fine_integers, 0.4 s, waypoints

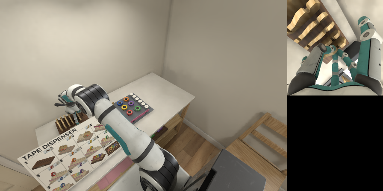R 815 127 866, 38 -2 -93, -5 -100 0, 5, tips 0 -10 145, 89 -29 145, 6 8 146, -6 9 145, -94 -30 144. Base. Camera 5 131 1599, 54 -50 -68, -67 -74 0
81473,12732,86625,30731,-692,6030,454,0,-1019,14541,8856,-2874,14502,617,822,14601,-564,867,14525,-9356,-3037,14369,0,0,0

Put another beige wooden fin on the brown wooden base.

81946,12708,85805,30942,-707,4924,795,0,1274,12863,8862,-2888,14494,-612,-1150,13012,463,-915,13125,-9340,-3027,14379,1,-1,0
